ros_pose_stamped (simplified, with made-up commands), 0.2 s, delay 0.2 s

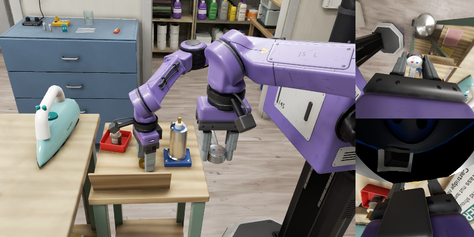R 550 -51 18, 0 0 -100, -22 98 0, 60. L 431 192 230, 0 0 -100, 99 -13 0, 41. Base. Camera 631 648 623, -20 -82 -54, -98 21 5
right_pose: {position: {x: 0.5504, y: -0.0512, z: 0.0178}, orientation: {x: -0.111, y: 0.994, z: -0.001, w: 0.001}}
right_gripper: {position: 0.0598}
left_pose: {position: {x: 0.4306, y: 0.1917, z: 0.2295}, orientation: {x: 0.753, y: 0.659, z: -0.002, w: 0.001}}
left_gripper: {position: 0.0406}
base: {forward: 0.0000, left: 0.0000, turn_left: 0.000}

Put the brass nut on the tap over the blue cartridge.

right_pose: {position: {x: 0.5501, y: -0.0505, z: 0.0170}, orientation: {x: -0.111, y: 0.994, z: 0.003, w: -0.001}}
right_gripper: {position: 0.0198}
left_pose: {position: {x: 0.4304, y: 0.1914, z: 0.2298}, orientation: {x: 0.752, y: 0.659, z: -0.002, w: 0.001}}
left_gripper: {position: 0.0306}
base: {forward: -0.0001, left: 0.0000, turn_left: 0.000}
